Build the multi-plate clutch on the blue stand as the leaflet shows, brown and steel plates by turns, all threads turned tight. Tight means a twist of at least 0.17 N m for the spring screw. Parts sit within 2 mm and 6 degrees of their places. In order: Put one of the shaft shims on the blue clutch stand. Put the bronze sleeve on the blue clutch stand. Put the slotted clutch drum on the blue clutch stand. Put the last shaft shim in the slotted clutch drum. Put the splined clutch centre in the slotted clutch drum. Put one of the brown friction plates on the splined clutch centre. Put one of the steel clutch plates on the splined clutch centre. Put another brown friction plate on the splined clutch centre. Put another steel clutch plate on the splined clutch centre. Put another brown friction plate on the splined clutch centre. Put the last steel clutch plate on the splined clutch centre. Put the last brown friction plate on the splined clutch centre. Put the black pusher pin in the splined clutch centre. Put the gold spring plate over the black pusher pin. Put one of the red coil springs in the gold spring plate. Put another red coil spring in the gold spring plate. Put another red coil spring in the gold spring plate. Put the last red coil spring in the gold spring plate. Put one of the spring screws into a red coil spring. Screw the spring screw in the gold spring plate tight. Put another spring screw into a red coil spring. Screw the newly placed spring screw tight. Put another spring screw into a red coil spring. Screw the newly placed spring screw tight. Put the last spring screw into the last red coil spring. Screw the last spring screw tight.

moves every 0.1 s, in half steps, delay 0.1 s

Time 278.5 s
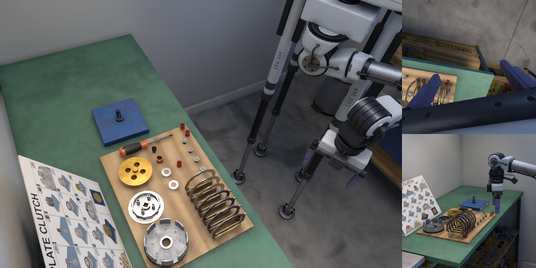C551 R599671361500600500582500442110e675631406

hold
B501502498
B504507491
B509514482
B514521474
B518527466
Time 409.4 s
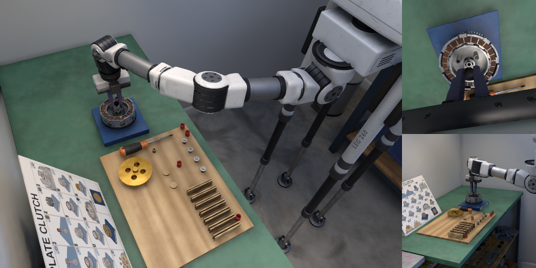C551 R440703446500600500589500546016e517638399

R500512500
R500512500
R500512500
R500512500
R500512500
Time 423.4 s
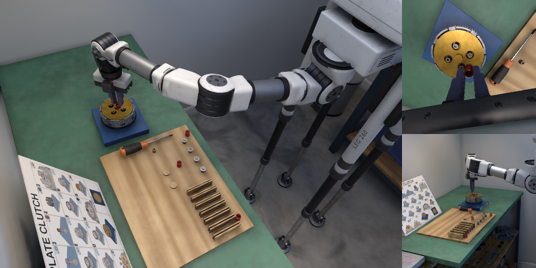C551 R441697440501600500596499471016e519636395

hold
hold
hold
hold
R500502497
R500504497
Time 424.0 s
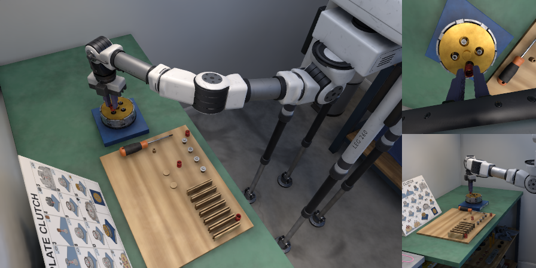C551 R437700440500600499595500470016e518638399

R500508497
R500510500
R500512500
R500510500
R500510500
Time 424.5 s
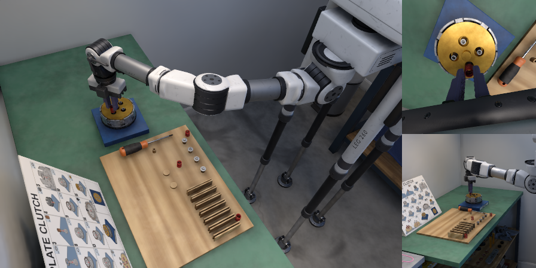C551 R437702440500600499595500470016e518639398

R500512500
R500512500
R500512500
R500512500
R500512500
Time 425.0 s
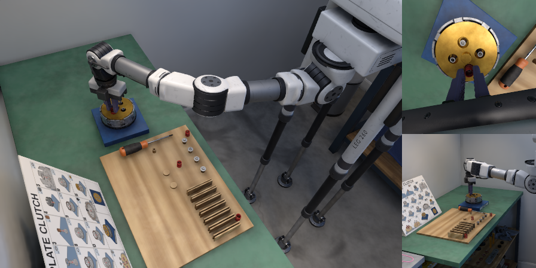C551 R437706440500600499595499470016e517640398

R500512500
R500510500500500500510
R500506500500500500508
R500502500
hold
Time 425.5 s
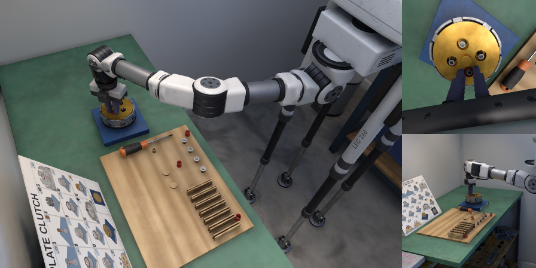C551 R437708440500600499595500470024e517642398

hold
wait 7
R500488500
R504478499500500500504
R533470496
R566474493
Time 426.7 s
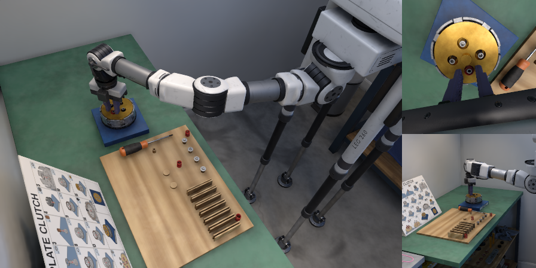C551 R438705440500600499595500470024e519639396

R593484491
R606500491
R609518491502500499500
R606530491
R606536491
